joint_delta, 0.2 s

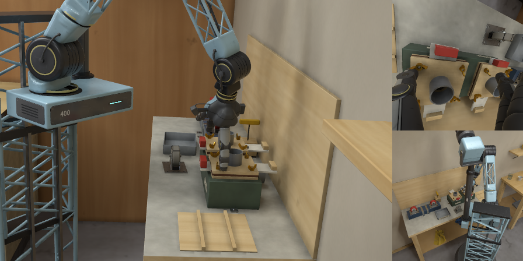R joints -20 31 2 120 25 43 -141, 508 264 169, -27 22 -94, -74 58 35, 152, tips 0 -94 175, 30 125 157, 0 91 178, -30 123 158. Torso joints 661. Camera 1331 -963 672, -57 77 -30, 79 61 6

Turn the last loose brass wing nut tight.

R504488493525551464569500t500496498r500502498
